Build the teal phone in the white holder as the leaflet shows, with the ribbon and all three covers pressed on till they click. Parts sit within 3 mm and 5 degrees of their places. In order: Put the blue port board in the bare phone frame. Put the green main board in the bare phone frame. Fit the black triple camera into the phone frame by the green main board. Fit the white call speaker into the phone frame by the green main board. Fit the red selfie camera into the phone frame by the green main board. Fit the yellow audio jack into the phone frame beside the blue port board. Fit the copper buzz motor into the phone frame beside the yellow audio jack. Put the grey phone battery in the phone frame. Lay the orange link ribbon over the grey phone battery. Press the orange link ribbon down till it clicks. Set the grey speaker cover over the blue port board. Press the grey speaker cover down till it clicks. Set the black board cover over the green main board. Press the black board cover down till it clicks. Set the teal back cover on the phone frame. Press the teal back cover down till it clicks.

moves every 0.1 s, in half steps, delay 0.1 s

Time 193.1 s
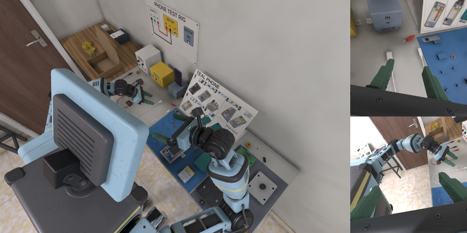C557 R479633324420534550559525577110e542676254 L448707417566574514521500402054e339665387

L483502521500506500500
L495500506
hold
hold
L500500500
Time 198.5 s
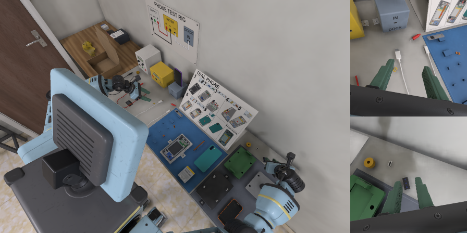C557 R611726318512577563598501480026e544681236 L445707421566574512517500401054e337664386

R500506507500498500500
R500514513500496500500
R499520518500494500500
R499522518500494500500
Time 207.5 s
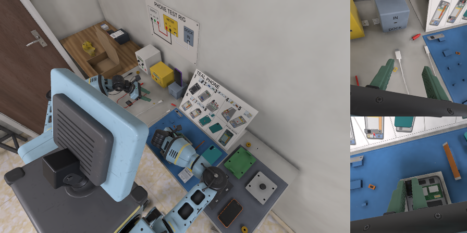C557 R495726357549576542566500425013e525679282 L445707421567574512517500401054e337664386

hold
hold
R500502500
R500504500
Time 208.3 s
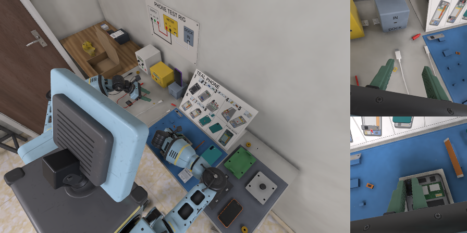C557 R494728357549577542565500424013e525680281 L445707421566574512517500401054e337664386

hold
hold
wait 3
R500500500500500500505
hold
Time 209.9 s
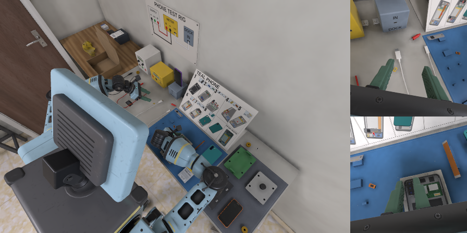C557 R494725356549577542565500424019e525677282 L445707421566574512517500401054e337664386

hold
hold
hold
R504480499500500500494
R512458499
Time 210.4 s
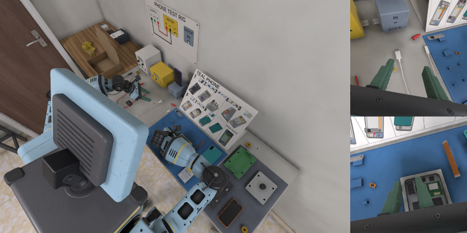C557 R494725356549577542565500424026e525677282 L445707421566574512517500401054e337664386

R519428498
R524408495498498501500
R525394496
R526394495
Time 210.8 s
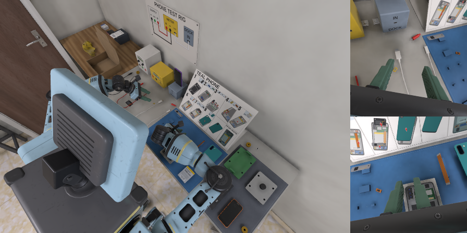C557 R497711356548577542566500424020e528669280 L445707421567574512517500401054e337664386

R526394498498500501500e514432489
R528392497e513410485
R528390497e511412482
R526394495498498501500e505418481
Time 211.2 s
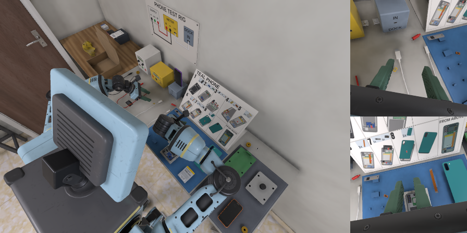C557 R503688355547578541566500425020e532654278 L445707421567574512517500401054e337664386

R526396495e501422479
R530398497e500432477
R547420492500500503500
R567448489498498504500
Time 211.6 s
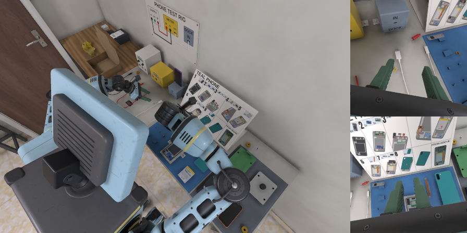C557 R509665354547578541567500425020e532638273 L445707421567574512517500401054e337664386

R590472487498496504500
R605492486495496504500
R611502484495498504500
R608500483497498502500
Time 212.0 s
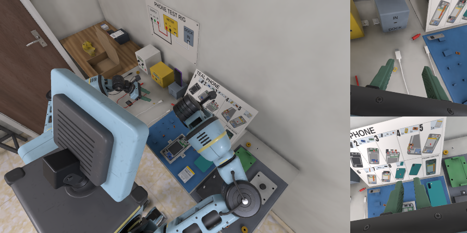C557 R527658351543581540568500427020e538637263 L445707421566574512517500401054e337664386

R609500482498496504500
R609500482496496505500
R609502482495498504500
R611500484497498502500
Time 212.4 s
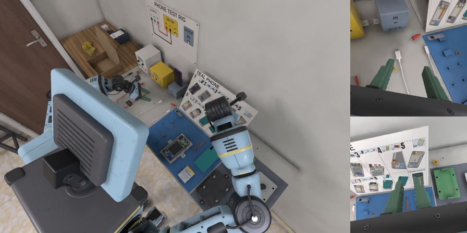C557 R550658347539583539570500429020e542640254 L445707421566574512517500401054e337664386

R608500486497496502500
R608502483497496502500
R601510484497498502500
R592524485497498502500
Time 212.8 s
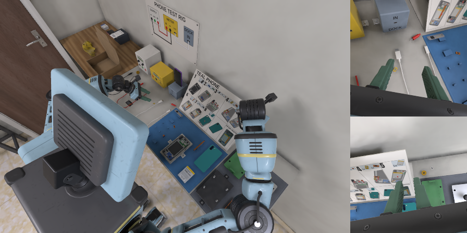C557 R574658343536585537572500430020e543641252 L445707421566574512517500402054e337664386

R568552491497498502500
R548580494
R535598496
R529606495500500500500
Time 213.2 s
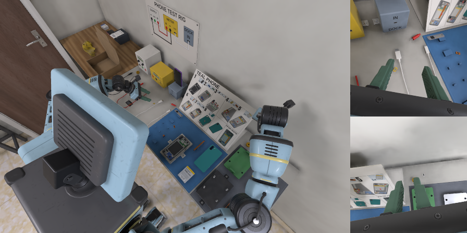C557 R589669341534587536573500431020e544646253 L445707421566574512517500402054e337664386

R525608496498498501500
R528608497
R528606497
R525608496
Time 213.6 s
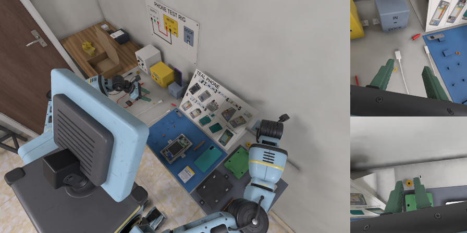C557 R595689340533588536573500432020e545656251 L445707421566574512517500401054e337664386

R525606496498500501500
R526606495
R525602496
R522594496500498500500
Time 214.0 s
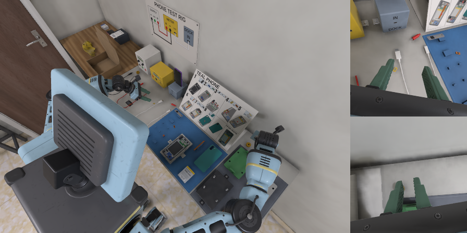C557 R601715339532588535573500432020e544667253 L445707421566574512517500402054e337664386

R516568498
R507540500
R501516502
R502506499
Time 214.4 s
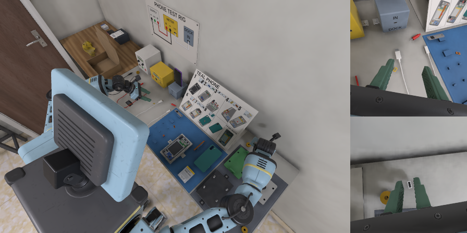C557 R605730338531588535574501433020e541673257 L445707421566574512517500402054e337664386

hold
hold
R500506503
R501512504499496498500
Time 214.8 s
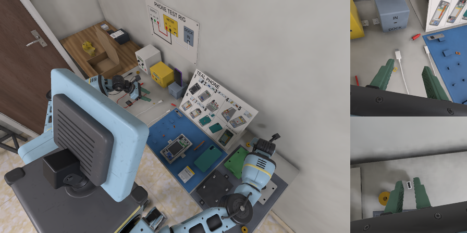C557 R605731338532588535574500433020e541674258 L445707421566574512517500401054e337664386

R502518506
R502518506500496500500
R500516503
R500510500500498500500
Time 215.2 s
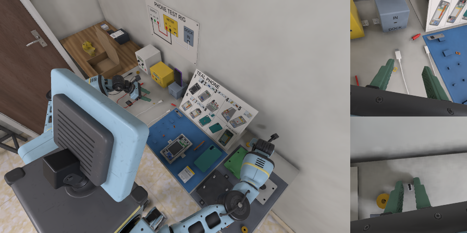C557 R605734339531588536576500435020e539675261 L445707421566574512517500402054e337664386

R500506500
R501504502500500500497
hold
R501504502500500500497
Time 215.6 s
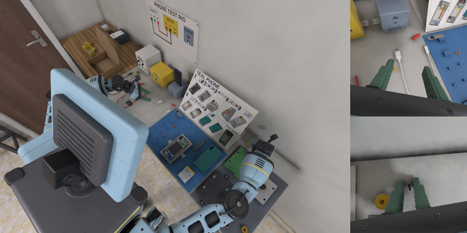C557 R605735339531588536576500435018e539675261 L445707421567574512517500401054e337664386

hold
R500504500500500500497
hold
R500504500500500500497
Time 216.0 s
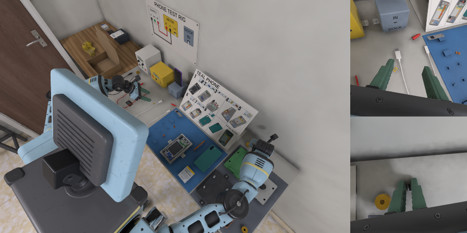C557 R605735339531588536576500435012e539675261 L445707421566574512517500401054e337664386

hold
R500504500500500500497
hold
hold
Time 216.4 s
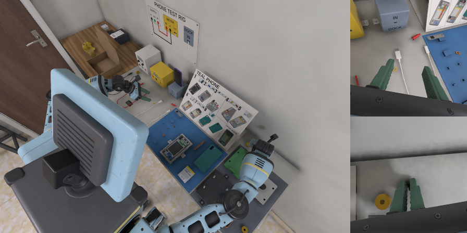C557 R605735339531588536576500435008e539676261 L445707421566574512517500401054e337664386

hold
R500498500
R500486500
R498456501
R494426502500498500500
R491404502500496500500
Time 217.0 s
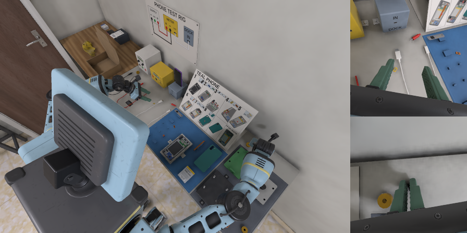C557 R605731340531588536576500435007e540674260 L445707421566574512517500401054e337665386

R488394501498494501500
R488390501
R488392501500496500500
R488388501500496500500
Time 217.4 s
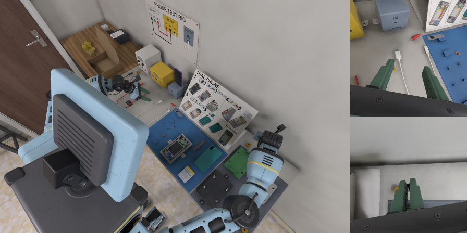C557 R603709340530588536578500438007e543664256 L445707421567574512517500401054e337664386

R488390501501496502500
R488390504501494502500
R490390503
R488392501500496500500
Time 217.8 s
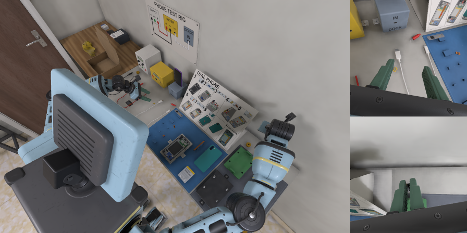C557 R601688340528588538580500440007e543653256 L445707421566574512517500401054e337664386

R487394502500494500500
R476404505500490500500
R462422506500486500500
R439452509500478500500
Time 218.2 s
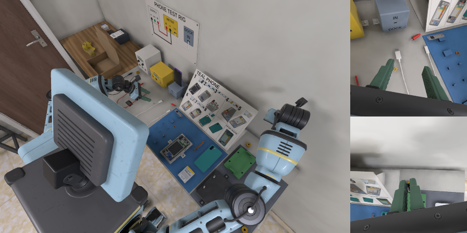C557 R597663341526588540583500444007e540641260 L445707421566574512517500402054e337664386

R417478510499468498500
R406496511497464500500
R400500513500462500500
R395502514501460502500
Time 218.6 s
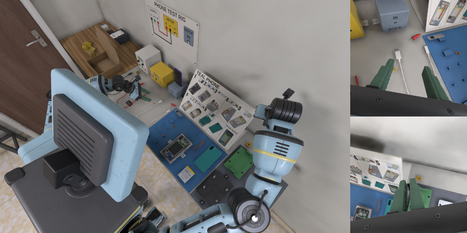C557 R581656343518588543593499463007e542641256 L445707421566574512517500401054e337664386

R397504513500460503500
R398502515498460501500
R398502515500460500500e500502500
R397502513501462502500
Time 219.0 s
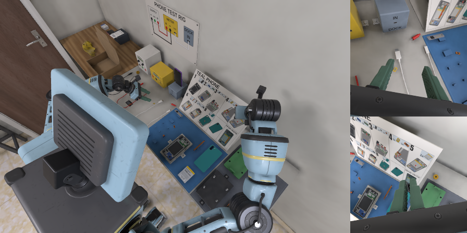C557 R561656346507588547599499488007e543643253 L445707421566574512517500401054e337664386

R398500512501462502500
R397502513498460501500
R397500513498460501500
R398502512500462500500
